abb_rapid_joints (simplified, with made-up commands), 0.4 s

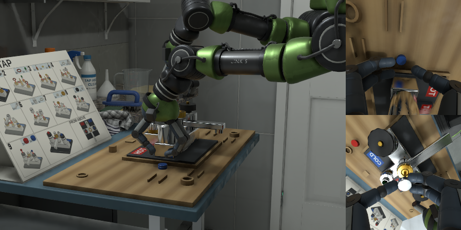R joints -37 7 98 -37 -87 -116, 481 -3 159, 0 0 -100, -86 51 -1, 15, tips 0 -16 128, 12 16 130, -12 16 131. L joints -14 -8 94 -12 -48 -161, 470 141 45, 0 0 -100, 100 0 0, 26, tips 0 22 129, 12 -22 131, -12 -21 130. Torso joints 821. Base. Camera 52 1174 379, 34 -92 -21, -94 -35 0
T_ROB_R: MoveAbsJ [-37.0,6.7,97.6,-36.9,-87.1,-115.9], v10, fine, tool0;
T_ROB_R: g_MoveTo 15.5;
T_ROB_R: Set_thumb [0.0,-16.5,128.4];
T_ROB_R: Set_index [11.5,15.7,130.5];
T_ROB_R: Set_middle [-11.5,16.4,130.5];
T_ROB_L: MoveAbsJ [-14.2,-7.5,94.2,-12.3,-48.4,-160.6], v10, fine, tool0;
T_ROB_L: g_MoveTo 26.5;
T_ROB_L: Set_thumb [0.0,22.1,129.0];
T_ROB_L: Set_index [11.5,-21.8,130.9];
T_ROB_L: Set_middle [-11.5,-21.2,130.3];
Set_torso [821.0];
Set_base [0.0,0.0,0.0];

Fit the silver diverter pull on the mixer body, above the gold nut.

T_ROB_R: MoveAbsJ [-36.1,6.2,96.7,-35.2,-85.9,-115.6], v30, fine, tool0;
T_ROB_R: g_MoveTo 1.1;
T_ROB_R: Set_thumb [0.0,-12.6,126.7];
T_ROB_R: Set_index [11.5,12.9,129.5];
T_ROB_R: Set_middle [-11.5,12.4,129.0];
T_ROB_L: g_MoveTo 26.2;
T_ROB_L: Set_thumb [0.0,22.0,129.1];
T_ROB_L: Set_index [11.5,-21.9,131.0];
T_ROB_L: Set_middle [-11.5,-20.9,129.6];
Set_base [0.0,-0.1,0.0];
